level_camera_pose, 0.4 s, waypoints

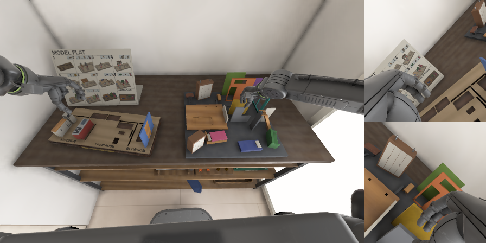R 285 437 443, 0 100 -1, -2 1 100, 18, tips 12 24 104, 20 54 105, 5 54 105, -8 34 55, -18 33 50. L -331 291 296, 0 100 0, -12 0 -99, 48, tips 12 -9 104, 20 -69 106, 5 -70 105, -8 -34 56, -18 -32 50. Base. Camera 584, 0 79 61, 100 0 0
R571609361500600499498501600018t500500500i500500500m500500500r500500500l500500500 L417573324500600500488500401048t500500500i500500500m500500500r500500500l500500500 B500500500

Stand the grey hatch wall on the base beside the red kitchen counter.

R571617361500600499497501600017i500499500 L417573324500600500489500401047i499500500l500500499 B500500499
